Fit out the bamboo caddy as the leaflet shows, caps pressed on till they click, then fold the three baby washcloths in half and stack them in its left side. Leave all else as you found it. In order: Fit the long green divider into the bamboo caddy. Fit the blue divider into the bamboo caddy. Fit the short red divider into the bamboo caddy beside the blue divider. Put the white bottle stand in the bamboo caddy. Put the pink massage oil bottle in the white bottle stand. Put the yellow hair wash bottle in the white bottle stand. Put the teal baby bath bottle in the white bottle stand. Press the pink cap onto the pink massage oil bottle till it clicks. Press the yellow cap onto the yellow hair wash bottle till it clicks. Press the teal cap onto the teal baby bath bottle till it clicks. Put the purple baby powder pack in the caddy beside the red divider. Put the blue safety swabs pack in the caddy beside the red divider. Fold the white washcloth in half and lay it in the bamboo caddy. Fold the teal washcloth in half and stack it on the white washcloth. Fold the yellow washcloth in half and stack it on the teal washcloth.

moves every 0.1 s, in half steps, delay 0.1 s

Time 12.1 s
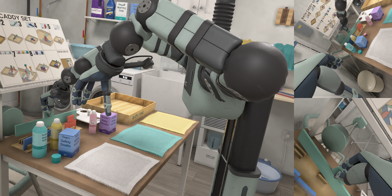C515 R406597503500600500409500541000t514533605i518545606m503543605r489541602e484508508 L471551403500600500578501437080t513510603i518411604m503411605r489410602e542512349

R540452519
R540458531
R544468547498504499500
R547480562500506500500
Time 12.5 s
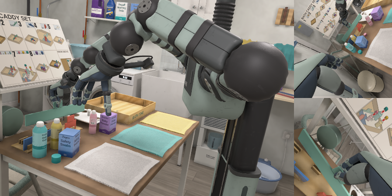C515 R414587507500600500409500541000t514533605i518545606m503544604r489541602e489494511 L471551403500600500578501437080t513510603i518411604m503411605r489410602e542512349

R548490572500506500500
R546494576501506498500
R544496575501506498500t502537477m501493497r502495498
R544496575500506500500
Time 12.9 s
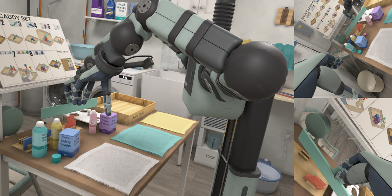C515 R424585523500600500411500546000t514533605i518545606m503544604r489541602e492485520 L471551403500600500578500437080t513510603i518411604m503411605r489410602e542512349

R544496575500506500500
R543496577500506500500
R544496575500506500500
R544498575500506500500
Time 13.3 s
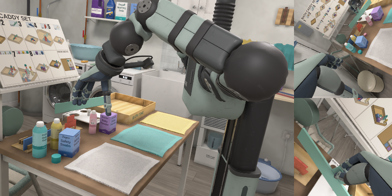C515 R433585539500600500413500550000t514533605i518545606m505544605r490542602e496480530 L471551403500600500578501437080t513510603i518411604m503411605r489410602e542512349

R544498575500506500500
R544496575500506500500
R543498577501506498500
R541498576500508500500
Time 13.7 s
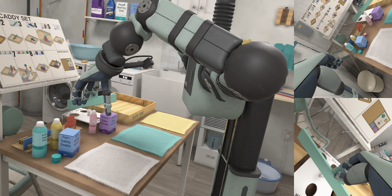C515 R443584555500600500416500554000t514533605i518545606m505544605r490542602e500477541 L471551403500600500578501437080t513510603i518411604m503411605r489410602e542512349

R536498568500512500500
R533498559500518500500
R527498549500526500500 L502498501
R524500542500530500500
